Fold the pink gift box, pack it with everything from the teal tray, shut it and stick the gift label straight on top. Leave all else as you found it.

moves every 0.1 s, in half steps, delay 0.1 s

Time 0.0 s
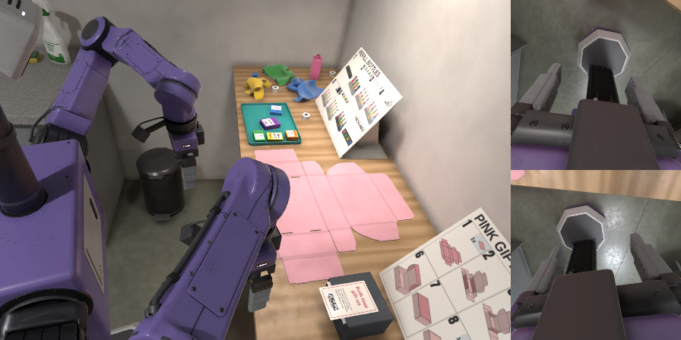C541 R505632327500600500535500406094e473577250 L468638399500600500534500406094e411585462

hold
R500496500 L500496500
R500486500e500486500 L500486500e500486500
R500470500e500470500 L500470500e500470500
R500452500e500452500 L500452500e500454500
R500436500e498442501 L500438500e499442498
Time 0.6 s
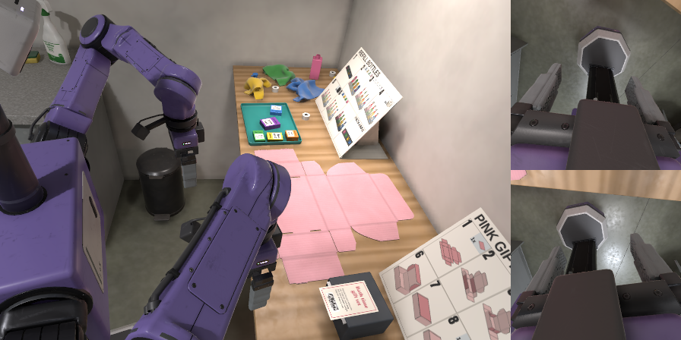C541 R505630327500600500535500406094e473576250 L468635399500600500534500406094e411584462

R500430500e496436501 L500430500e499438498
R498430501e496436501 L500430500e499436498
R500436500e498438501 L500434500e499438498
R500438500e500440500 L500438500e500440500
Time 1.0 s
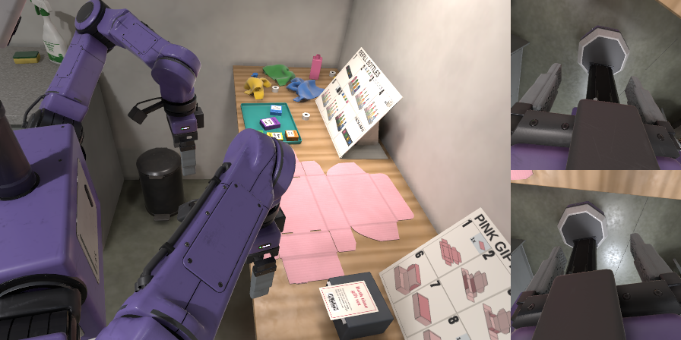C541 R505620327500600500535500406094e472567250 L468625399500600500534500406094e411575461

R500440500e500440500 L500440500e500440500
R500440500e500440500 L500442500e500440500
R500442500e500440500 L500442500e500440500
R500442500e500440500 L500442500e500440500
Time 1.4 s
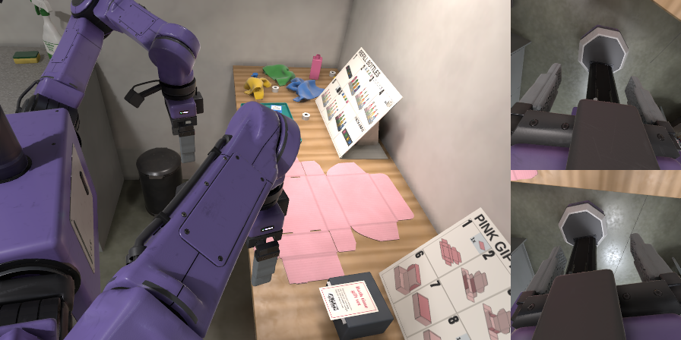C541 R505611327500600500535500406094e472558250 L468616399500600500534500406094e411566461

R500440500e500440500 L500440500e500440500
R500440500e500440500 L500440500e500440500
R500444500e502442499 L500444500e501442502
R500454500e506446498 L500454500e503446503
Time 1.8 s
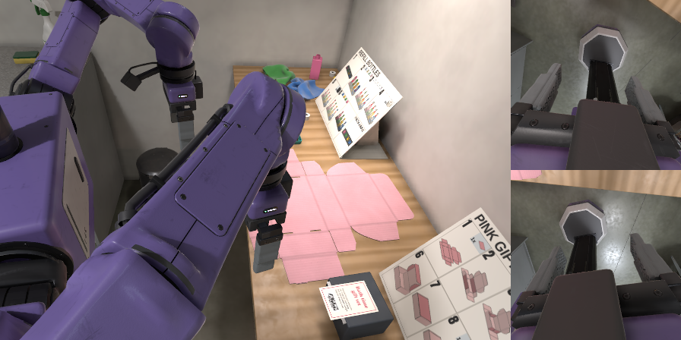C541 R505602327500600500535500406094e472549250 L468608399500600500534500406094e411557461

R499470498e506462498 L497470500e503460503
hold
hold
R500496500 L500496500
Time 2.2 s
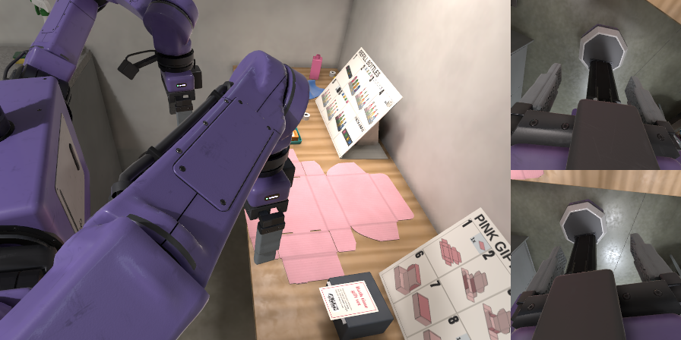C541 R505598327500600500535500406094e473543250 L467603399500600500534500406094e411551462

hold
hold
hold
hold
B500500503
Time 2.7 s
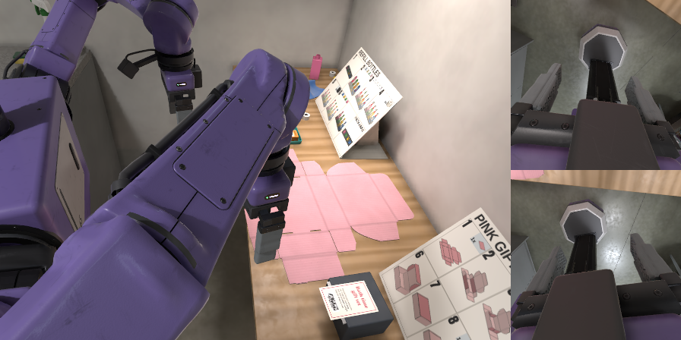C541 R505597327500600500535500406094e473542250 L468603399500600500534500406094e411550462

B500500509
B500500519
B500500529
R498500504 B500500538
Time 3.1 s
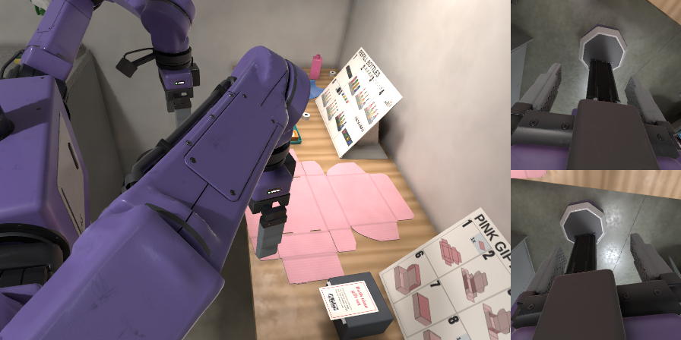C541 R506597330500600500538500408094e475542251 L466603401500600500537500407094e408550462

B500500546
B500500554
L498500501 B500500562
B500500569
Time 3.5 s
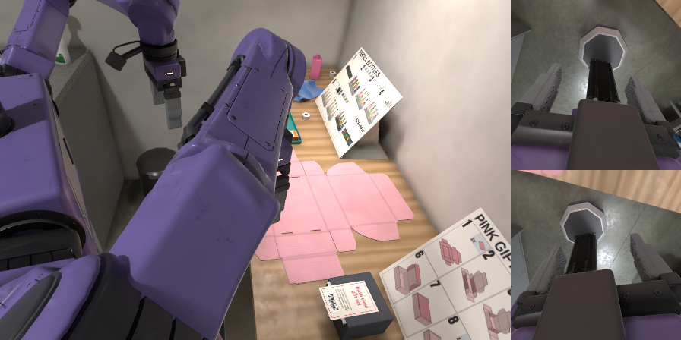C541 R506598345500600500550500413094e485542261 L457603410500600500549500413094e394550462

B500500574
R500498503 B500500579
B500500583
L498500501 B500500587
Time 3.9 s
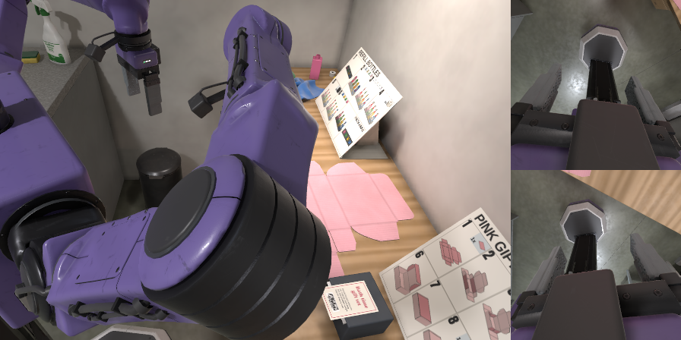C541 R503597367500600500567500426094e500542280 L441603420500600500566500425094e369550458

B500500589
B500500590
B500500590
L499498498 B500500589
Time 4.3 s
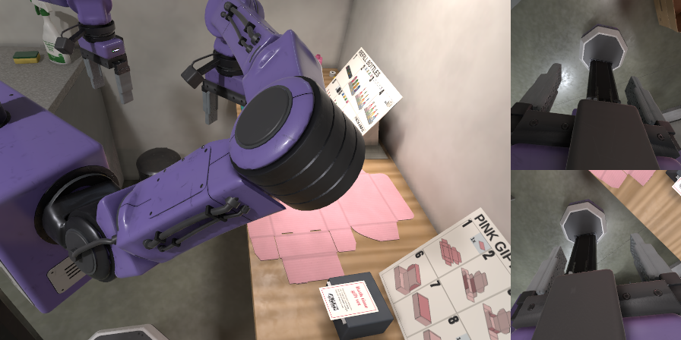C541 R493597392500600500583500444094e511542306 L420603428500600500583500444094e341550447

R499500498 B500500587
B500500584
B500500580
B500500575
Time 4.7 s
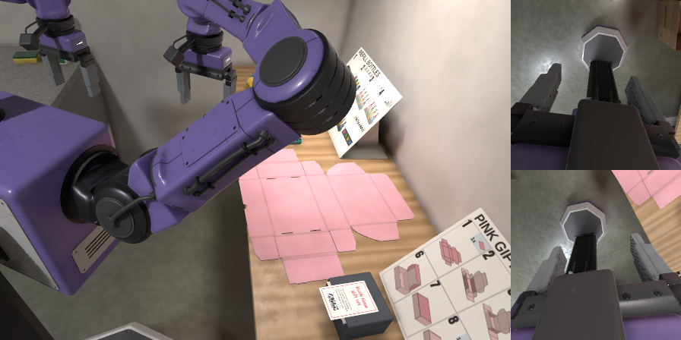C541 R478597412500600500594500466094e516542334 L399603430500600500594500465094e317550430

B500500569
B500500563
R502500499 B500500556
B500500548
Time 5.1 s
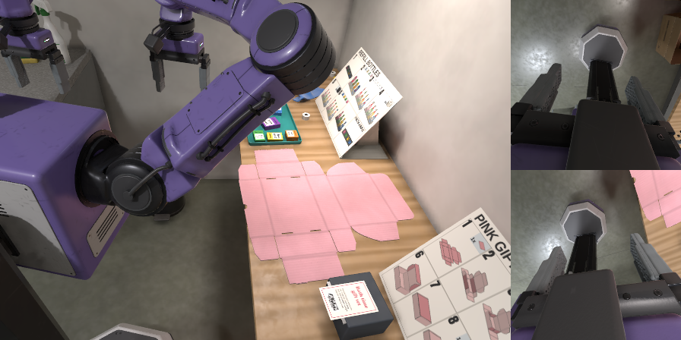C541 R463597426500600500599500484094e515542357 L382603429500600500599500483094e301550412

B500500539
L503500500 B500500530
B500500521
R503500497 B500500512
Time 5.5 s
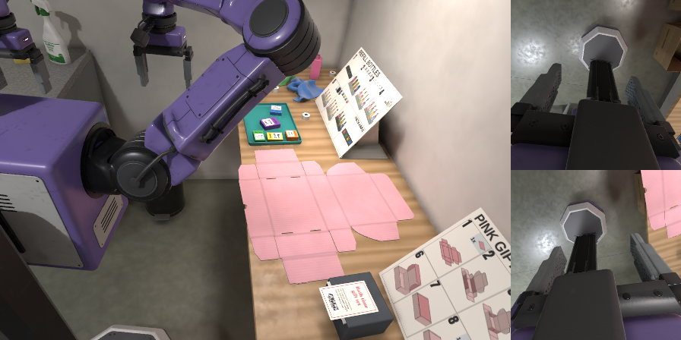C541 R454597432500600500600500495094e513542370 L373603426500600500600500494094e294550400

L503500500 B503500504
B510500500
B522500499
B534500499
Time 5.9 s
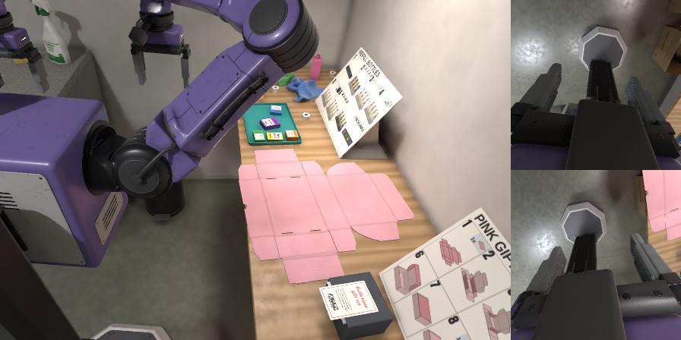C541 R453597434500600500600500496094e512542374 L372602427500600501600500495094e293550399

B546500500
B555500500
B563500500
B568500500
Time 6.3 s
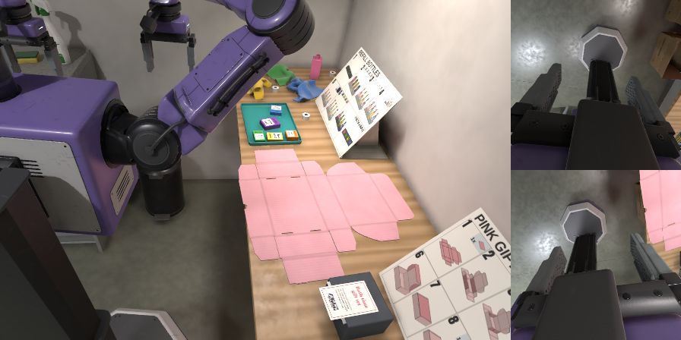C541 R454597453500600500600500496094e513542391 L373603447500600500600500495094e294550416

B571500501
R501500502 B572500501
B571500500
B567500500
